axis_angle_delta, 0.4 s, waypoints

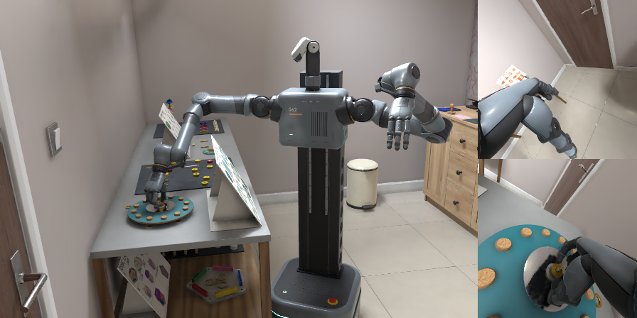R 541 -521 35, 0 -2 -100, 100 6 -1, 18, tips 16 22 107, 26 70 109, 6 43 71, -13 41 62. L 477 375 349, 0 0 -100, -100 0 0, 96, tips 17 13 122, 29 -106 123, 6 -107 125, -18 -107 121. Base. Camera 1896 460 736, -87 -39 -30, -39 92 -5

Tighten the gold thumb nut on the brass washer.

right position: 0.2 0.3 -0.1; rotation: 0.01 0.01 1.00 30.5; gripper: 1.8; thumb: 0.0 0.0 0.0; index: 0.0 0.0 0.0; middle: 0.0 0.1 0.4; ring: 0.0 -0.1 0.4
left position: 0.0 0.0 0.0
base: 0.0 0.0 0.0
